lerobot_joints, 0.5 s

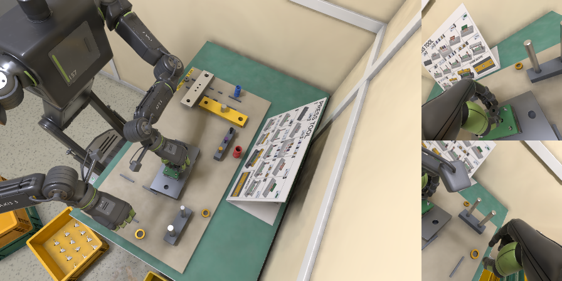R joints 66 77 -65 120 63 -65 41, 461 -325 176, 0 0 -100, 100 9 0, 11, tips 15 28 125, 15 66 125, 6 43 74, -10 40 66, -22 39 59. L joints 64 -7 -74 79 23 -104 87, 501 -103 108, -1 0 -100, -96 -29 1, 17, tips 15 -31 125, 23 -62 126, 6 -63 125, -10 -43 56, -22 -42 51. Torso joints 475. Base. Camera 719 -380 972, -16 44 -88, 89 46 7
{"right_j1.pos": 65.9, "right_j2.pos": 77.2, "right_j3.pos": -64.8, "right_j4.pos": 120.0, "right_j5.pos": 63.0, "right_j6.pos": -64.9, "right_j7.pos": 40.8, "right_grip.pos": 12, "right_thumb_x.pos": 14.8, "right_thumb_y.pos": 28.2, "right_thumb_z.pos": 124.6, "right_index_x.pos": 15.2, "right_index_y.pos": 65.6, "right_index_z.pos": 125.3, "right_middle_x.pos": 6.4, "right_middle_y.pos": 43.0, "right_middle_z.pos": 73.9, "right_ring_x.pos": -9.9, "right_ring_y.pos": 40.3, "right_ring_z.pos": 65.9, "right_little_x.pos": -21.6, "right_little_y.pos": 39.1, "right_little_z.pos": 59.4, "left_j1.pos": 64.4, "left_j2.pos": -6.7, "left_j3.pos": -73.8, "left_j4.pos": 79.4, "left_j5.pos": 23.1, "left_j6.pos": -103.5, "left_j7.pos": 87.1, "left_grip.pos": 18, "left_thumb_x.pos": 15.2, "left_thumb_y.pos": -30.5, "left_thumb_z.pos": 124.6, "left_index_x.pos": 23.4, "left_index_y.pos": -62.5, "left_index_z.pos": 125.9, "left_middle_x.pos": 5.8, "left_middle_y.pos": -62.9, "left_middle_z.pos": 124.7, "left_ring_x.pos": -10.3, "left_ring_y.pos": -43.1, "left_ring_z.pos": 55.6, "left_little_x.pos": -21.8, "left_little_y.pos": -41.9, "left_little_z.pos": 50.6, "t1.pos": 474.7, "forward.pos": 0.0, "left.pos": 0.0, "turn_left.pos": 0.0}

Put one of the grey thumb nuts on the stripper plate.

{"right_j1.pos": 66.1, "right_j2.pos": 77.2, "right_j3.pos": -64.7, "right_j4.pos": 120.0, "right_j5.pos": 63.1, "right_j6.pos": -65.1, "right_j7.pos": 40.7, "right_grip.pos": 11, "right_thumb_x.pos": 14.8, "right_thumb_y.pos": 28.3, "right_thumb_z.pos": 124.5, "right_index_x.pos": 15.1, "right_index_y.pos": 65.3, "right_index_z.pos": 125.2, "right_middle_x.pos": 6.4, "right_middle_y.pos": 43.2, "right_middle_z.pos": 73.4, "right_ring_x.pos": -9.9, "right_ring_y.pos": 40.4, "right_ring_z.pos": 65.4, "right_little_x.pos": -21.4, "right_little_y.pos": 39.1, "right_little_z.pos": 59.4, "left_j1.pos": 67.0, "left_j2.pos": -9.5, "left_j3.pos": -76.7, "left_j4.pos": 74.0, "left_j5.pos": 25.7, "left_j6.pos": -102.1, "left_j7.pos": 91.1, "left_grip.pos": 2, "left_thumb_x.pos": 17.4, "left_thumb_y.pos": -47.9, "left_thumb_z.pos": 119.3, "left_index_x.pos": 22.1, "left_index_y.pos": -51.8, "left_index_z.pos": 122.4, "left_middle_x.pos": 5.7, "left_middle_y.pos": -56.1, "left_middle_z.pos": 122.0, "left_ring_x.pos": -10.7, "left_ring_y.pos": -42.6, "left_ring_z.pos": 56.1, "left_little_x.pos": -21.0, "left_little_y.pos": -41.1, "left_little_z.pos": 51.2, "t1.pos": 473.0, "forward.pos": -0.2, "left.pos": 0.1, "turn_left.pos": 0.0}
